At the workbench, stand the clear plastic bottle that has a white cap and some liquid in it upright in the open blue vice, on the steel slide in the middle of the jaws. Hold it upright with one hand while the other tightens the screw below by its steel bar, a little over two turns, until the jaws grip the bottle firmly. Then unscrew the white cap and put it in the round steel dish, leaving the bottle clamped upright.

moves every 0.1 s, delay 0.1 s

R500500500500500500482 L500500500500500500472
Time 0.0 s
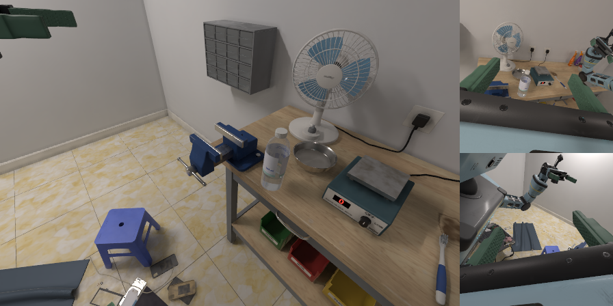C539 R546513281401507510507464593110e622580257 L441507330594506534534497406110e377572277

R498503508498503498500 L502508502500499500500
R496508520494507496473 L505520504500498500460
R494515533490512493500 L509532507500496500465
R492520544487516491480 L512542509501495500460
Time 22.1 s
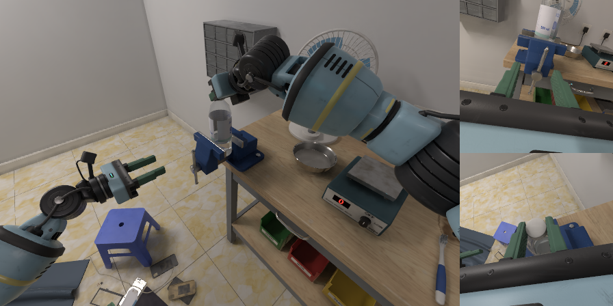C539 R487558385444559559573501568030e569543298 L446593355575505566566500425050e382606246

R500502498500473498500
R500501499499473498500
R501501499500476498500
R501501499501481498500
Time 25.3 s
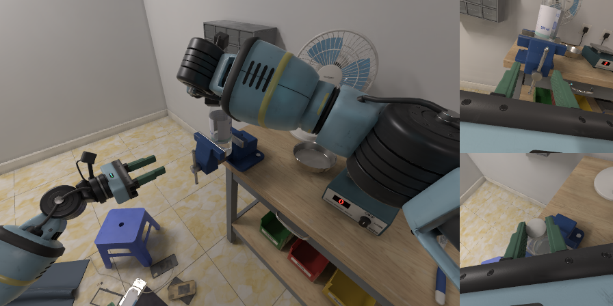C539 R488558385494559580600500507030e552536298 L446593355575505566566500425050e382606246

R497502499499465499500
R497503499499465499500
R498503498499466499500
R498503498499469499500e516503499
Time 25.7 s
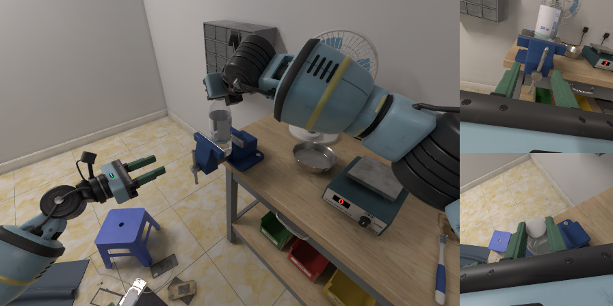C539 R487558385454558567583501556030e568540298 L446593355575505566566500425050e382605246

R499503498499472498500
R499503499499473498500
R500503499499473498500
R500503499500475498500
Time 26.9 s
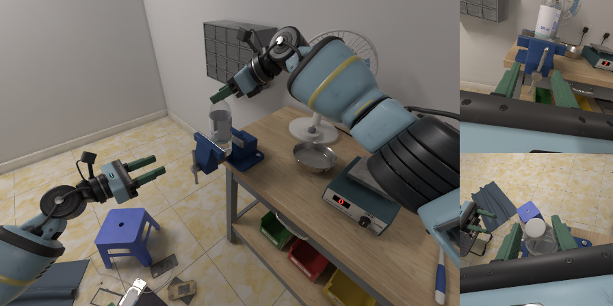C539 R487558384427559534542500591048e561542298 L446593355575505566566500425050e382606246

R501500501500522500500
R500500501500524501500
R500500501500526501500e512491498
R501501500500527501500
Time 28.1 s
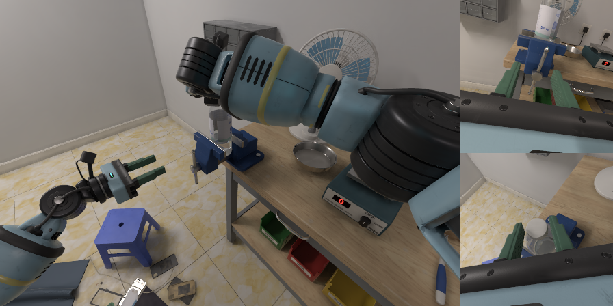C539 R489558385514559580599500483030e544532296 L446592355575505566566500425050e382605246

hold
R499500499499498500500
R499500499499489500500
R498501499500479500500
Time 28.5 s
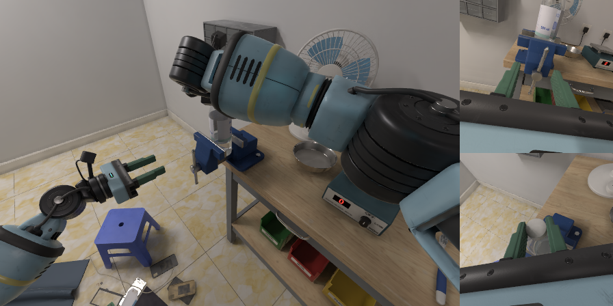C539 R489558385505559581600500494030e547532296 L446592354575505566566500425050e382605246

R498501499499471499500
R497502499499467499500
R497502499499466499500
R498503498498466499500
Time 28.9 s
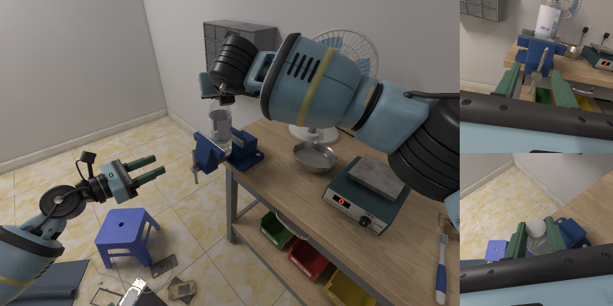C539 R488558385471559576593500536030e564535298 L446592355575505566566500425050e382605246

R498503498499468499500
R499503498499471498500
R500503498499473498500
R500503499499474499500
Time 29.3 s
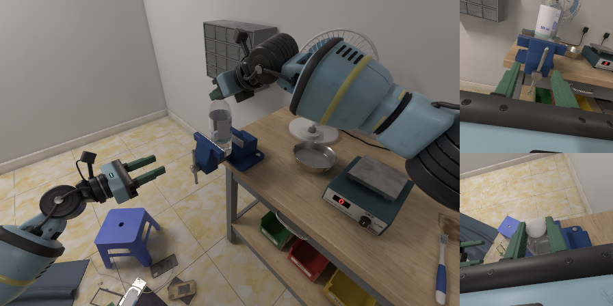C539 R487557385441559555568500573030e569540298 L446592355575505566566500425050e382605246

R500502499499475499500
R500502499499478499500
R501502499500483499500
R501499500500491500500
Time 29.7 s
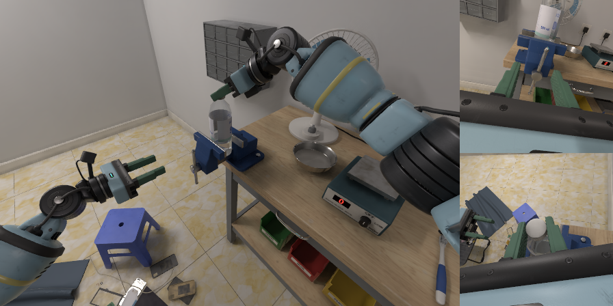C539 R487557384426559533541500591030e560541298 L446592355575505566566500425050e382605246

R501497500
hold
hold
R501499500
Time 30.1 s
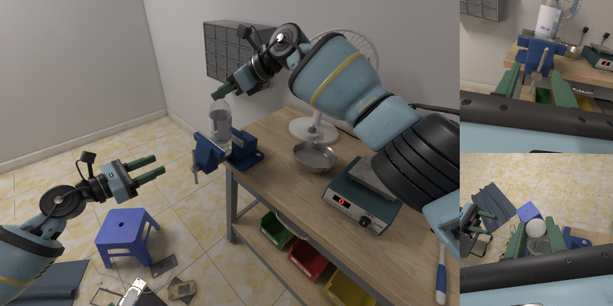C539 R487557384426559531539500592030e559540298 L446592355575505566566500425050e382605246

R503494500499501499500
R506489501498503499500
R516488501496508498500
R526493501493513496500
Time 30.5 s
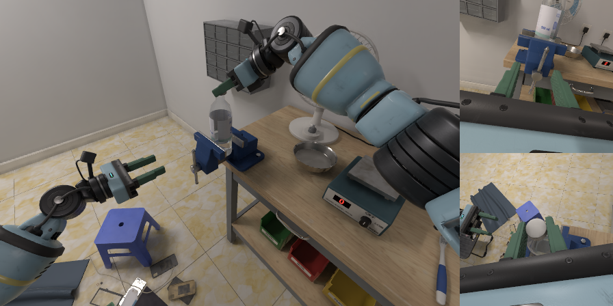C539 R490553384429562533544503590030e561538298 L446592355575505566566500425050e382605246

R534501502490518495500
R540509502487522494500
R546515501487526494500
R549518501488528494500
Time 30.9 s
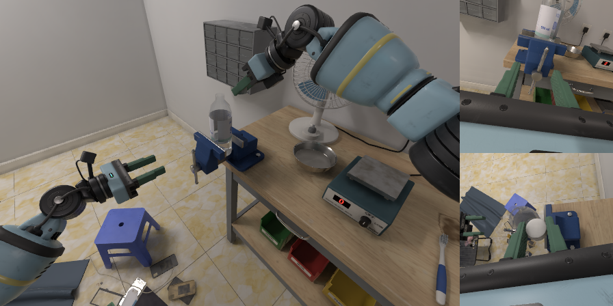C539 R507556385447574542571511569030e572534297 L446592354575505566566500425050e382605246

R550522502489529494500
R549525502491530494500
R549528501493530495500
R550530501495530495500
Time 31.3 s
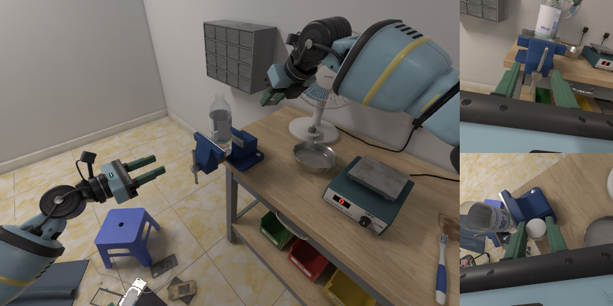C539 R529567386475584549595511530030e582534295 L446592355575505566566500425050e382605246

R549533501496530495500
R548535501498530496500e511505498
R547537501500530496500e510506497
R545536501502529496500
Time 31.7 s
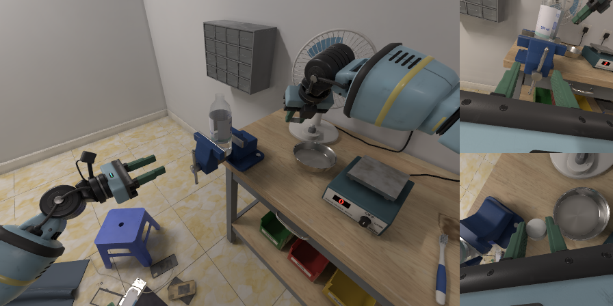C539 R550583387504586550599504485030e588537293 L446592355575505566566500425050e382605246

R542536500503527496500
R539535500503524496500
R531529500503519497500
R523522500503514498500
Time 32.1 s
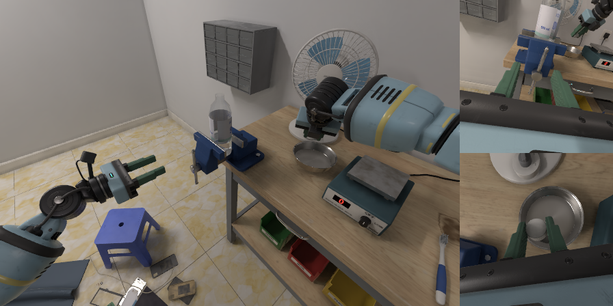C539 R568599387528583548586501449030e589543293 L446592354575505566566500425050e382605246

R512512500502508498500
hold
hold
hold
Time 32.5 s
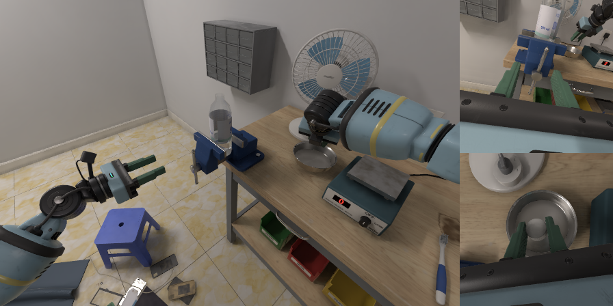C539 R570601387532582548583500445030e588544293 L446592355575505566566500425050e382605246

R500500500
R500501500
R501508501
R502517502
R503526503
R503530504
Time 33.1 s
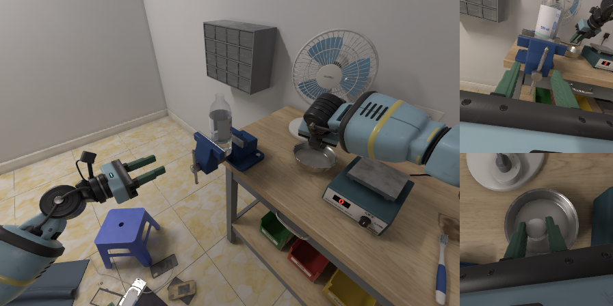C539 R570606387532582548583500445030e587548294 L446592355575505566566500425050e382605246

R502528503
R502523502501501501500
R501516501
R500509501500500500518
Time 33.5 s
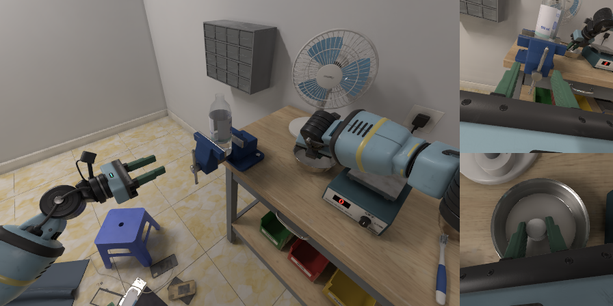C539 R571618388531582548583501444030e585554294 L446592355575505566566500425050e382605246

R500504500
R500501500
hold
hold
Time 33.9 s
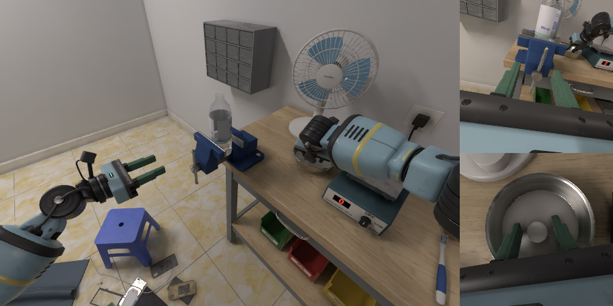C539 R571619388531582548583501444048e584554294 L446592355575505566566500425050e382605246

hold
R499492498
R498483496500500500504
R496473494
R494468491500500500509
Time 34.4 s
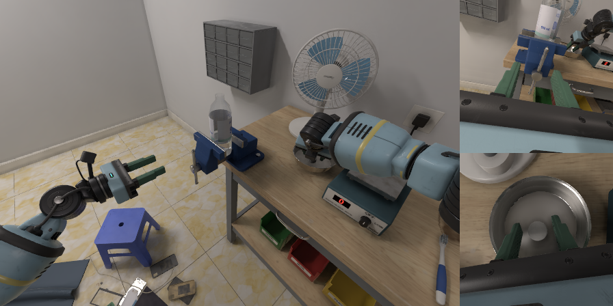C539 R571614387531582548583500444052e587551293 L446592355575505566566500425050e382605246

R493461488
R491458486500500500503e511474496
R491458486
R491461487
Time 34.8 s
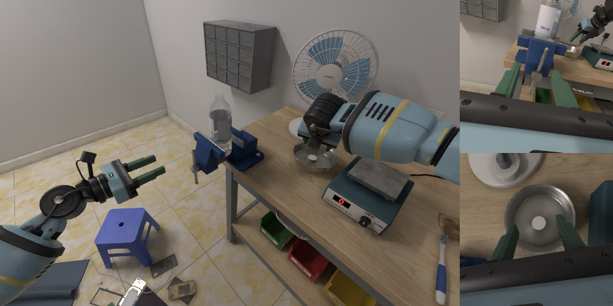C539 R567597382531582549583501445060e592540292 L446592355575505566566500425050e382605246

R492467489
R494475491
R497487495
hold
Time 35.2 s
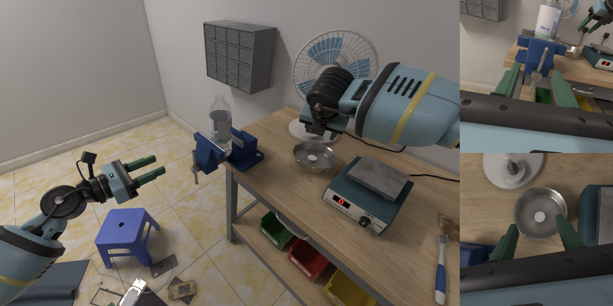C539 R564584378531582548583501445060e594535290 L446593355575505566566500425050e382606246

R500500501
hold
hold
hold
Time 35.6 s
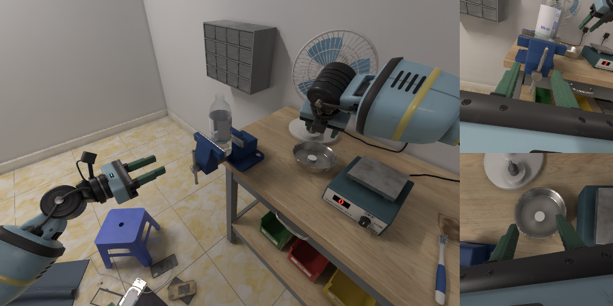C539 R564583378531582548583501445060e594535290 L446593355575505566566500425050e382605246

hold
hold
hold
hold
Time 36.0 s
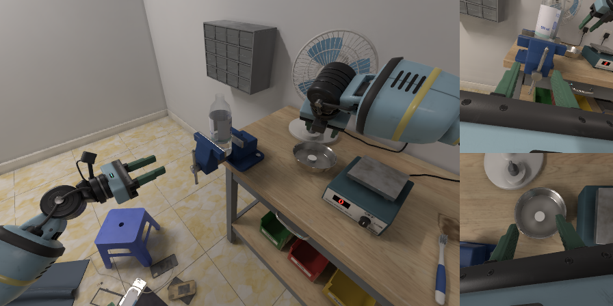C539 R564583378531582548583501445060e594535290 L446593355575505566566500425050e382605246

hold
hold
hold
hold
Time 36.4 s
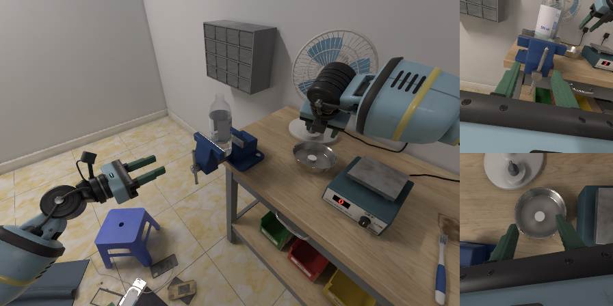C539 R564583378531582548583501445060e594535290 L446593355575505566566500425050e382606246

done
